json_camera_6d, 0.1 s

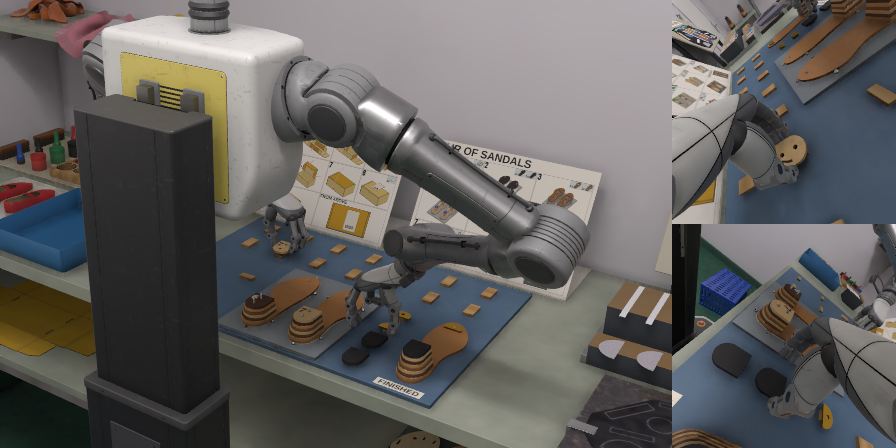R 74 203 1837, -3 91 41, -85 -24 47, 62, tips 12 12 134, 26 90 135, 6 90 135, -11 44 71. L -126 50 2220, -3 91 41, -85 -24 48, 39, tips 14 -22 134, 26 -77 136, 6 -77 135, -11 -44 65. Base. Camera 989, 3 -91 -41
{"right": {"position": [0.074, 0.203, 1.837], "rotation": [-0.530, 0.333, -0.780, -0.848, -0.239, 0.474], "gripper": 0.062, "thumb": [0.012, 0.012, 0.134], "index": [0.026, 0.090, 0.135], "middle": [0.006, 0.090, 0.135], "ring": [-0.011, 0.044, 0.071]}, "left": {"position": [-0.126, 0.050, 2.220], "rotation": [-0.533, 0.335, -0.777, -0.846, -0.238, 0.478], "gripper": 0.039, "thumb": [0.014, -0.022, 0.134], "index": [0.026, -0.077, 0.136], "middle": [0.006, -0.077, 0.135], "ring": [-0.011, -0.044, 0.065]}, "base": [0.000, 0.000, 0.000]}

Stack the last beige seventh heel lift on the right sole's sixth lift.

{"right": {"position": [0.075, 0.209, 1.840], "rotation": [-0.530, 0.333, -0.780, -0.848, -0.237, 0.475], "gripper": 0.062, "thumb": [0.012, 0.011, 0.134], "index": [0.025, 0.090, 0.135], "middle": [0.006, 0.090, 0.135], "ring": [-0.011, 0.044, 0.071]}, "left": {"position": [-0.128, 0.043, 2.186], "rotation": [-0.533, 0.334, -0.777, -0.846, -0.236, 0.479], "gripper": 0.025, "thumb": [0.015, -0.044, 0.129], "index": [0.024, -0.066, 0.133], "middle": [0.006, -0.066, 0.132], "ring": [-0.011, -0.044, 0.063]}, "base": [0.000, 0.000, 0.000]}
